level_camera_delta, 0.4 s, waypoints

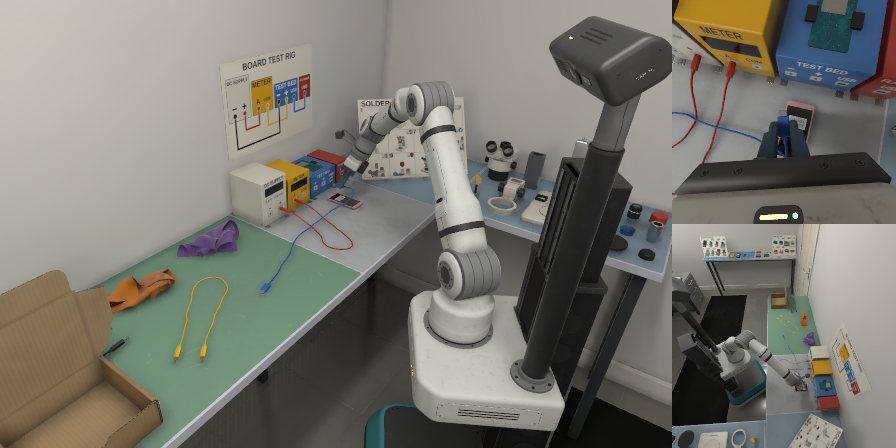R 32 720 1471, -43 89 13, 32 1 95, 16. Base. Camera 800, 1 51 86, 100 -2 0

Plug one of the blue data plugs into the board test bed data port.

R511518582501533500484 B500500500
